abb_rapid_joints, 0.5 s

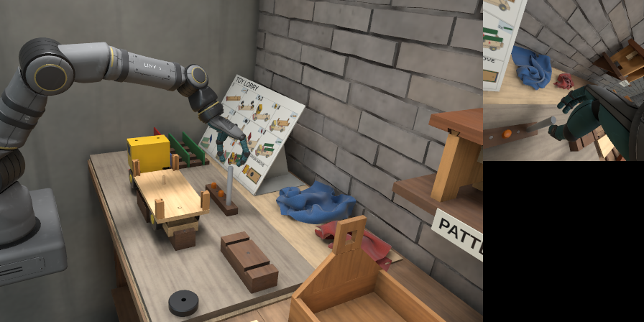R joints 34 27 39 84 -53 57 69, 580 -103 168, 0 -1 -100, 69 -73 0, 32, tips 12 17 104, 20 61 105, 5 62 105. Torso joints 472. Camera 147 -914 576, 45 79 -41, 88 -47 6
MoveAbsJ [33.5,27.5,39.0,84.1,-53.4,56.6,69.0], vmax, fine, tool0;
g_MoveTo 31.9;
Set_thumb [12.5,17.1,104.2];
Set_index [20.2,61.2,105.4];
Set_middle [5.1,62.1,104.8];
Set_torso [471.8];

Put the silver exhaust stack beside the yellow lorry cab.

MoveAbsJ [33.2,28.2,38.0,86.2,-54.5,54.1,71.1], vmax, fine, tool0;
g_MoveTo 18.9;
Set_thumb [12.6,23.1,104.2];
Set_index [20.2,52.1,105.4];
Set_middle [5.1,54.7,104.8];
